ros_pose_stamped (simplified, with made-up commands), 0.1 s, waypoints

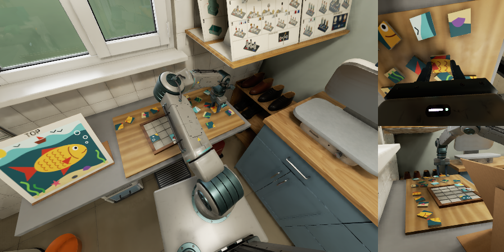R 539 -267 894, 1 -1 -100, -100 -9 -1, 47. Camera -6 123 1537, 57 -21 -79, -35 -94 0
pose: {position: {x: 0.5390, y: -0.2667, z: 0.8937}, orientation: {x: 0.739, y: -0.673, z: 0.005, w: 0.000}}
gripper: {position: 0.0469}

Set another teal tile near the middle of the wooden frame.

pose: {position: {x: 0.5384, y: -0.1762, z: 0.9078}, orientation: {x: 0.870, y: -0.492, z: 0.003, w: 0.001}}
gripper: {position: 0.0371}
